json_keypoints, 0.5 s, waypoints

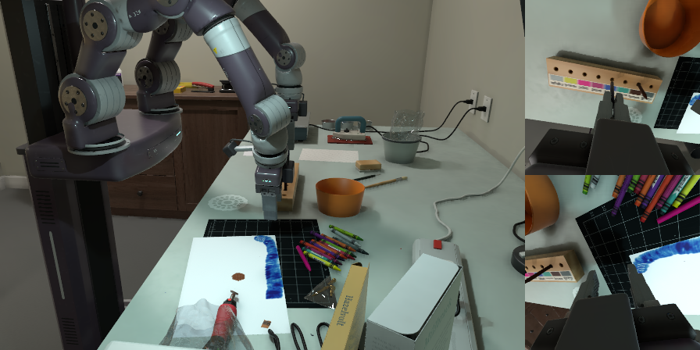R 445 -192 68, 0 33 -95, -6 -94 -33, 50. L 461 43 138, 0 0 -100, 0 -100 0, 7. Base. Camera 539 -1031 442, -13 93 -34, 99 13 -1
{"right": {"points": [445.5, -231.2, 181.0, 447.5, -159.1, 78.9, 443.1, -224.9, 56.2]}, "left": {"points": [460.8, 42.2, 258.5, 460.8, 29.2, 138.4, 460.8, 56.1, 138.5]}, "base": [0.0, 0.0, 0.000]}

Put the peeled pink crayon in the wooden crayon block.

{"right": {"points": [469.2, -229.4, 184.2, 490.6, -180.4, 70.8, 446.8, -237.4, 61.1]}, "left": {"points": [460.8, 42.3, 258.5, 460.8, 29.5, 138.5, 460.7, 56.0, 138.6]}, "base": [-0.1, 0.0, 0.000]}
